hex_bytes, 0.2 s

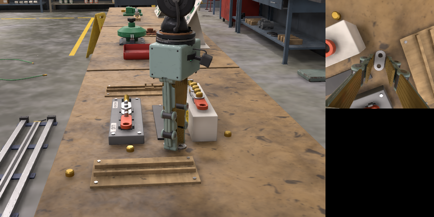R 29 418 951, 0 100 0, -44 0 -90, 35. Camera 1303, 0 34 94, 100 0 0

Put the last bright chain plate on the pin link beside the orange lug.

8097FB806800800800E7A
